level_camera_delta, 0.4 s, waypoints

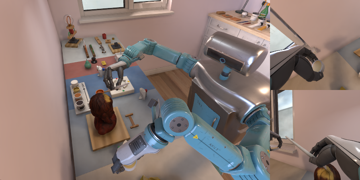R -82 449 526, 3 57 -82, -83 -44 -34, 6, tips 15 34 124, 25 55 126, 7 56 125. L -7 471 208, -5 99 9, 87 0 49, 41, tips 15 -17 124, 23 -73 125, 6 -73 125. Base. Camera 759, 2 66 75, 100 -2 0

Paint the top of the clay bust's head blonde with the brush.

R480512528483491490494t502521492i497489496m499491496 L500500500500500500485t501484497i500508498m500506498 B500500500
